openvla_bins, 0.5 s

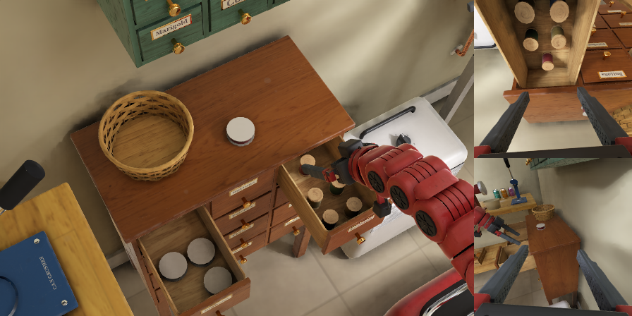R 428 -315 1224, -92 36 13, -21 -76 62, 80. L 171 0 1239, -34 -9 94, -84 47 -26, 79. Camera 1932, 1 -46 -89

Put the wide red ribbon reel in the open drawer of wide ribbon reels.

128 128 128 128 128 128 255 53 99 122 129 106 85 252
